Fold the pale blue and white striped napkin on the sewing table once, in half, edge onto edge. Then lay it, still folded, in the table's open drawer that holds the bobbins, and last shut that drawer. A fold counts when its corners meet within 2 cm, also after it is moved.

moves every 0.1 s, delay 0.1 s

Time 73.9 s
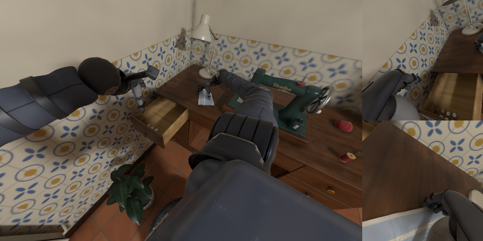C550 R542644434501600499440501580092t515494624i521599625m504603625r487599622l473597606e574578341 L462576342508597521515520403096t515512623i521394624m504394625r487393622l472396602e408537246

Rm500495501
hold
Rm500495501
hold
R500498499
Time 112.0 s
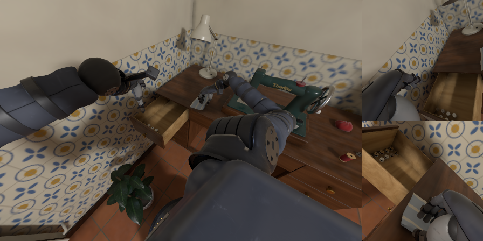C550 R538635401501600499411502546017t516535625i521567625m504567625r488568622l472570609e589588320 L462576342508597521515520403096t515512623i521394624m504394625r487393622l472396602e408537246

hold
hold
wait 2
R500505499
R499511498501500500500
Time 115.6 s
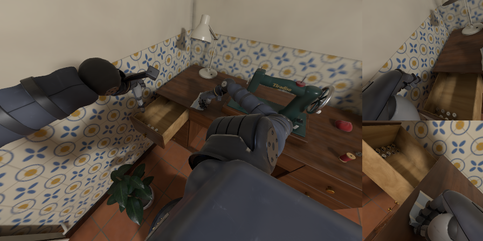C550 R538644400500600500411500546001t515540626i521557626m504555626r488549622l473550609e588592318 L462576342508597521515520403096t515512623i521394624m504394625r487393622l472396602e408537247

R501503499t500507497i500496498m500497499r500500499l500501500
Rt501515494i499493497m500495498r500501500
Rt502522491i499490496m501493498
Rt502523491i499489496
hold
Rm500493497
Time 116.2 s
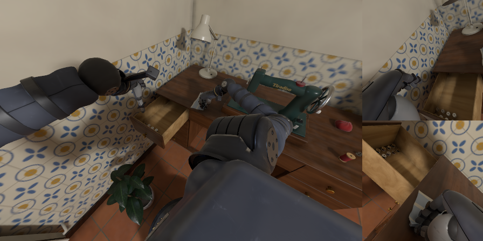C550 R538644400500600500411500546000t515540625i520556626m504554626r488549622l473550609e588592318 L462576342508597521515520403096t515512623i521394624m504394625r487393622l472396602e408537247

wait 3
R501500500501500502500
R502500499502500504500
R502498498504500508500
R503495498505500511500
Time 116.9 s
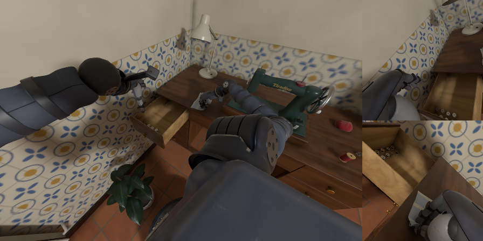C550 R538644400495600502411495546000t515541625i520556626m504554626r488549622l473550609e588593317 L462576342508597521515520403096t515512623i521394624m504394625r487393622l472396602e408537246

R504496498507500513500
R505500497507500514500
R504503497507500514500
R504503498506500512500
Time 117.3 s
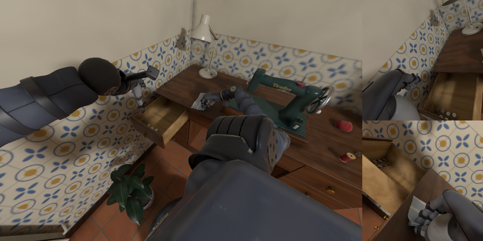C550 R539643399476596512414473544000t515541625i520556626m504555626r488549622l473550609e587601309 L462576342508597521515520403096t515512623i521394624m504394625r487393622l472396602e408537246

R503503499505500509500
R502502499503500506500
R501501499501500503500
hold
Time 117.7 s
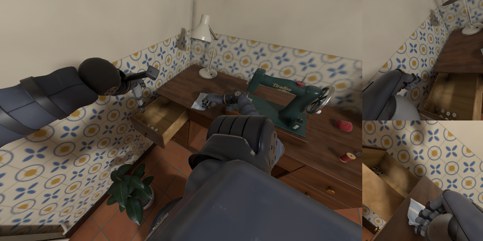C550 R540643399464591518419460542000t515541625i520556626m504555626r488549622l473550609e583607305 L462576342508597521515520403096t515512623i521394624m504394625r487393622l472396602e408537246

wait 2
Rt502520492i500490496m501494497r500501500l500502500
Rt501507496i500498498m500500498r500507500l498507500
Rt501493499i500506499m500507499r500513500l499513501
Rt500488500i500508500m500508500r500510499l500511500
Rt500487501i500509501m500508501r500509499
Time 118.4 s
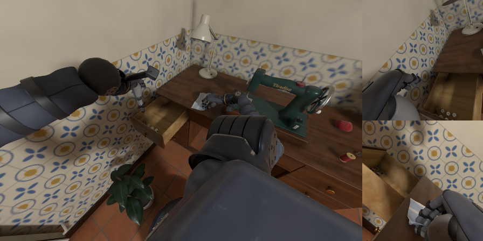C550 R540644399464592518419460542004t515540623i521558624m504559625r488559622l471560610e583607305 L462576342508597521515520403096t515512623i521394624m504394625r487393622l472396602e408537246

Rt500487501i500504501m500504500l501505499
Rt500488501r500503500
Rt500489502
Rt500489502
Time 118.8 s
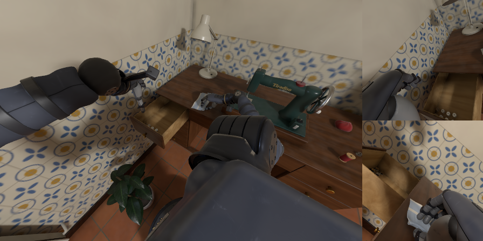C550 R540643399464591518419460542017t516532623i521564626m504565625r488565621l472567609e583607305 L462576342508597521515520403096t515512623i521394624m504394625r487393622l472396602e408537246

Rt499489502
R501499499499500499500
R502493499499500498500t499489502
R503487500498501496500
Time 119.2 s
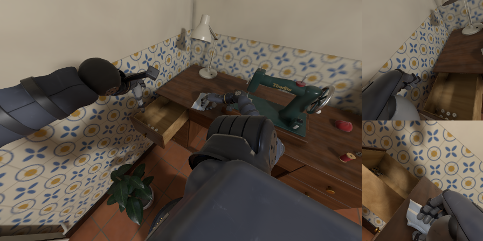C550 R540642399465592518418461542023t515527624i521564626m504565625r488565621l472567609e583607305 L462576342508597521515520403096t515512623i521394624m504394625r487393622l472396602e408537246

R503481502497502495500t500500501
R504482507496505494500t501506500
R505487514495509494500t501508499
R505491520495512494500e507482514
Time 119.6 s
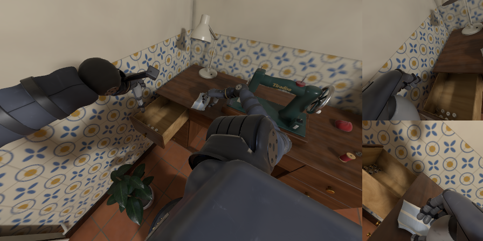C550 R542635402474596514419471551023t515526625i521564626m504565625r488565621l472567609e588600308 L462576342508597521515520403096t515512623i521394624m504394625r487393622l472396602e408537247

R505493523495514494500e506480516
R505494523494514494500
R505494523494514494500
R506494523494514493500
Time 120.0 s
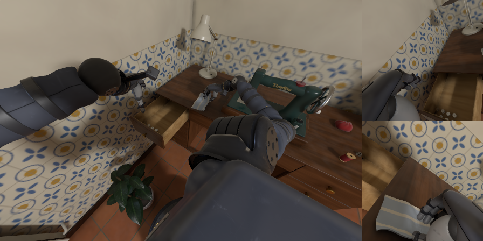C550 R545633412486599509429483569021t515529624i521564626m504565625r488565621l472567609e589592316 L462576342508597521515520403096t515512623i521394624m504394625r487393622l472396602e408537246

R506494523494514493500
R506494522495514493500
R505494521495513494500
R504495517496511495500
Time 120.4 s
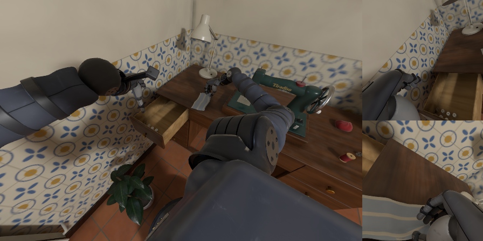C550 R548630421497600502444496583021t515529624i521564626m504565625r488565621l472567609e587583326 L462576342508597521515520403096t515512623i521394624m504394625r487393622l472396602e408537246

R503496512497508497500
R502498507499504498500
hold
hold
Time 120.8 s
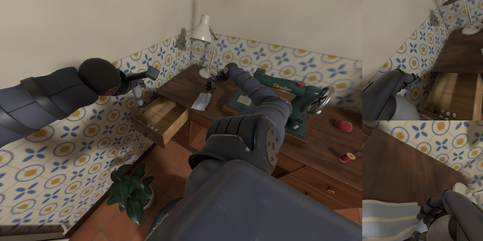C550 R549629425500600500450500587021t515529624i521564626m504565625r488565621l472567609e586580329 L462576342508597521515520403096t515512623i521394624m504394625r487393622l472396602e408537246

R500500499500500500500
hold
Rt500506500i500499500m500499500r500499500l500499500
hold
Rt500505500
hold
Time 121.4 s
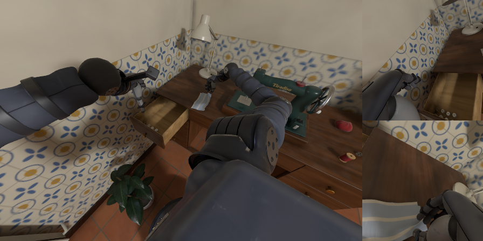C550 R549629425500600500450500587015t516534624i521564626m504564625r488564621l472566609e586580329 L462576342508597521515520403096t515512623i521394624m504394625r487393622l472396602e408537246

hold
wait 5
R499501503499498501500
R497502507497494501500
R495504512495490502500
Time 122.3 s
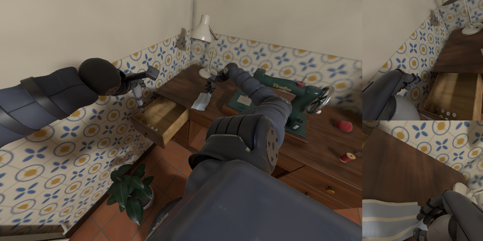C550 R549630426499600499448501586014t516535624i521563626m504564625r488564621l472566609e584579332 L462576342508597521515520403096t515512623i521394624m504394625r487393622l472396602e408537246

R495505514494488503500
R496504512496490504500
R497502509497492503500
R500501507498494501500e484491515
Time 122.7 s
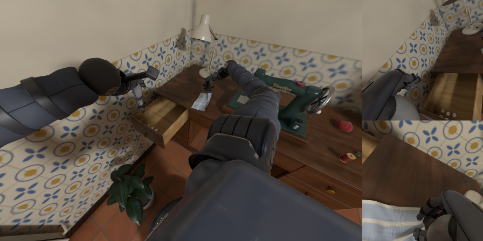C550 R547632430496600491437504577014t516535624i521563626m504564625r488564621l472566609e577576339 L462576342508597521515520403096t515512623i521394624m504394625r487393622l472396602e408537246

R500501507498495501500
R499503506498495502500
R498501508498495502500
R499500507498495501500
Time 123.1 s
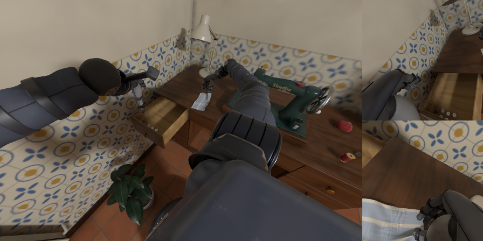C550 R547633433494599487429505571014t516535624i521563626m504564625r488564621l472566609e565574348 L462576342508597521515520403096t515512623i521394624m504394625r487393622l472396602e408537246

R497499504499496501500
R497499501
R498499500
R499499500500500500500
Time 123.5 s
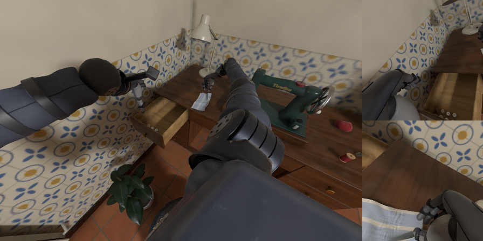C550 R546633435494599485426506567013t516535624i521563626m504564625r488564621l472566609e560574351 L462576342508597521515520403096t515512623i521394624m504394625r487393622l472396602e408537246

hold
hold
R501499499501503499500t499493500i500502500m500502500r500502500l500502500
R500499497502505499500t499485500i500510500m500510500r500511500l500511500e527497488
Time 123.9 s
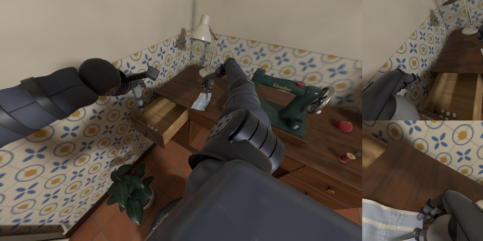C550 R546633435494599485426506568014t516535624i521564626m504564625r488564621l472566609e562574350 L462576342508597521515520403096t515512623i521394624m504394625r487393622l472396602e408537246

R499499495502506499500t500478500i500518500m500517500r500519500l500515500
R497499494501507499500t500474500i500524500m500519501r500524500l500520500
R496500494502507499500t500477500i500522500m500521500r500521500l501518498e522493488
R497500494502507499500m500515500e519496488
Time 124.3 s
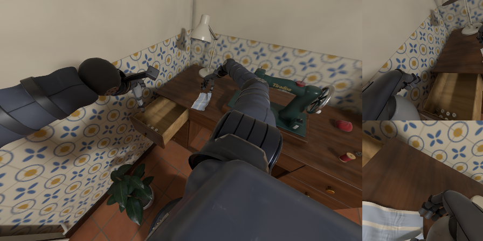C550 R545633434495599488433506574053t515513625i521582626m504580626r487583622l472583610e570571346 L462576342508597521515520403096t515512623i521394624m504394625r487393622l472396602e408537246

R497501492502510498500l500507497e520499485
R496501490503512497500l499505498e521503482
R497500488504514497500
R496498488504516497500
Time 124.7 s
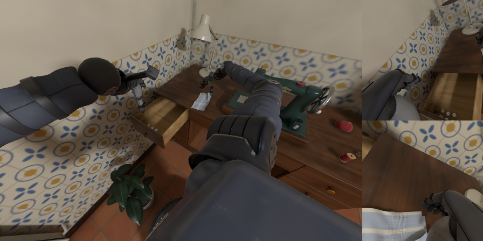C550 R543633430497600493446504584082t515498625i521595626m504595626r487595622l473594607e581571337 L462576342508597521515520403096t515512623i521394624m504394625r487393622l472396602e408537246

R495499489504517497500
R495500490503517498500e509508488
R495502491502517499500e505511491
R495502493501518499500
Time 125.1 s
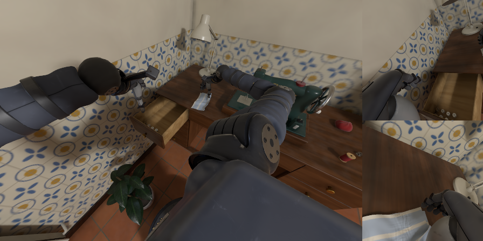C550 R541632425499600499469501595082t515498625i521595626m504595626r487595622l472595607e586574332 L462576342508597521515520403096t515512623i521394624m504394625r487393622l472396602e408537246

R496503494500518499500
R495503494500518500500
R495503494501518500500
R495503495501517500500
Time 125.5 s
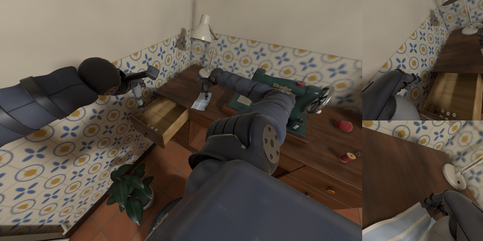C550 R540633423500600500492500600082t515498625i521595626m504595626r487595622l472595607e586574332 L462576342508597521515520403096t515512623i521394624m504394625r487393622l472396602e408537246

R496504495500517500500
R495503495500518500500
R495503494500518500500
R495503495500516500500e493493509
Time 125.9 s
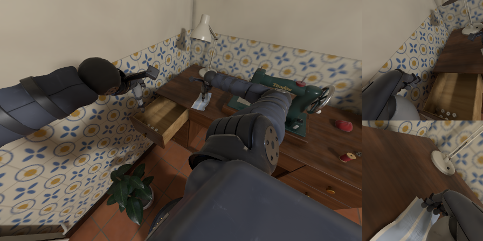C550 R537635421500600501522499598082t515498625i521595626m504595626r487596622l472595607e583574335 L462576342508597521515520403096t515512623i521394624m504394625r487393622l472396602e408537246

R497506496500514500500e493490510
R498508497500510500500e493493509
R499510497500506500500
R500511499500503500500
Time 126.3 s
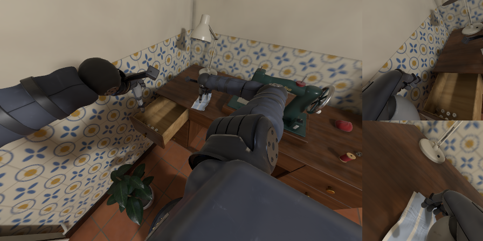C550 R536638419501600501538499592082t515498625i521595626m504595626r487596622l472595607e581572338 L462576342508597521515520403096t515512623i521394624m504394625r487393622l472396602e408537246

R500512500
R500511500
R500508499
hold
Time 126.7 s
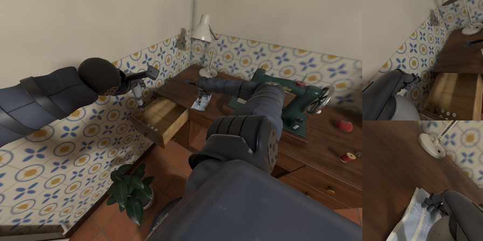C550 R536643419501600501541499591082t515498625i521595626m504595626r487596622l472595607e580572339 L462576342508597521515520403096t515512623i521394624m504394625r487393622l472396602e408537246

R500501500
Rt500501500i500501500r500498500l500499500
Rt500507501i500498500m500498500r500495500l500497501
Rt501512501i500495501m500497500
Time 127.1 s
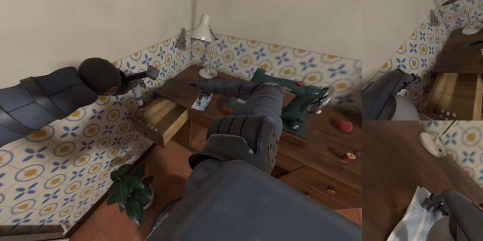C550 R536644419501600501541499591082t515498625i521596626m504595626r487595622l473594607e579572339 L462576342508597521515520403096t515512623i521394624m504394625r487393622l472396602e408537246

Rt501514501i500493501m500496500
Rt500508500i500496500r500498500l499501500
Rt500502500r500498500
Rt500498499m500498499r500496500l500499500
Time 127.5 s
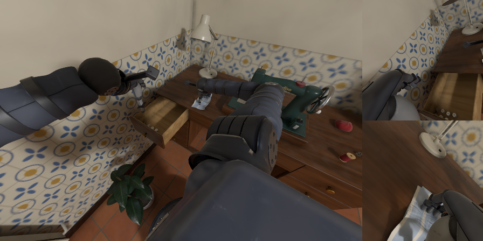C550 R536644419500600501541499591065t515510626i521589627m504591626r487590622l473589609e579572339 L462576342508597521515520403096t515512623i521394624m504394625r487393622l472396602e408537246

R500500500t500486499i500506499m500504500r500506500l500507497
Rt500484498m500505500l500507497
Rt500486498l500505498
Rt500497500
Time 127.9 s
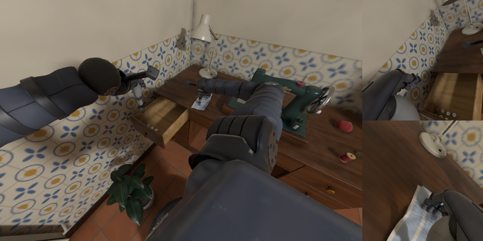C550 R536644419501600501541499591082t515497624i521594625m504594625r487595622l472596606e579572339 L462576342508597521515520403096t515512623i521394624m504394625r487393622l472396602e408537246

Rt500502501
R499500497500501500500t500501501i500504500m500503500r500503500l500502499
R497500493500503500500
R496500489500505500500i500502500
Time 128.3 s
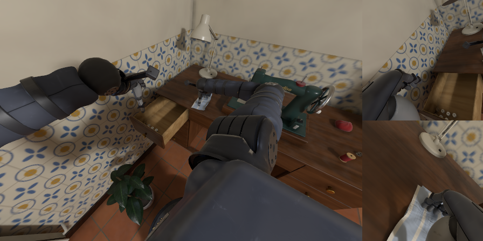C550 R536644418501600501541499591085t515496625i521596625m504596625r487596622l473596606e579572339 L462576342508597521515520403096t515512623i521394624m504394625r487393622l472396602e408537246

R495500486500506500500r500501500e500499500
R495500485500506500500
R495500486500506500500
R495500486500506500500
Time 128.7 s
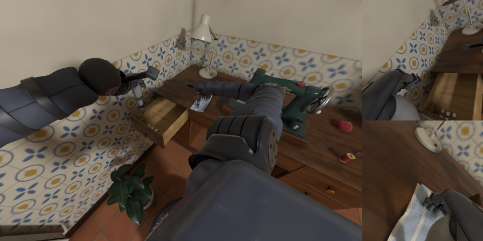C550 R534644412501600501550499587088t515495625i521598625m504598625r487598622l472598606e580573339 L462576342508597521515520403096t515512623i521394624m504394625r487393622l472396602e408537246

R496500487500506500500
R497500490500505500500
hold
Rt500500499
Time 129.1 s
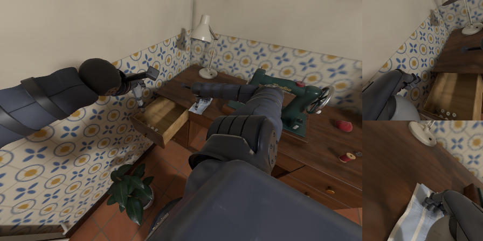C550 R532644408501600501556499583087t515495625i521598625m504598625r487599622l472598606e580574338 L462576342508597521515520403096t515512623i521394624m504394625r487393622l472396602e408537246

hold
hold
R499499498
R497499496t500500501
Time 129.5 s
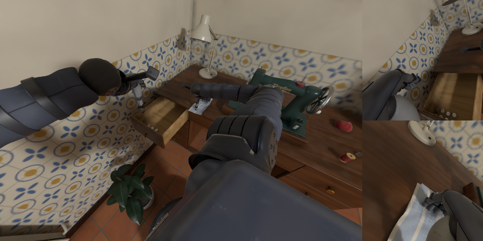C550 R532644407501600501556499583087t515495624i521598625m504598625r487599622l472598606e580574338 L462576342508597521515520403096t515512623i521394624m504394625r487393622l472396602e408537246

R496500495
R497500495
R498500497
hold
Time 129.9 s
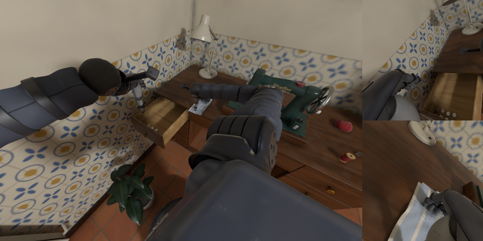C550 R531644406501600501556499583087t515495625i521598625m504598625r487599622l472598606e580574338 L462576342508597521515520403096t515512623i521394624m504394625r487393622l472396602e408537246

hold
Rt500500499
R500499500
R500492500
R500484500
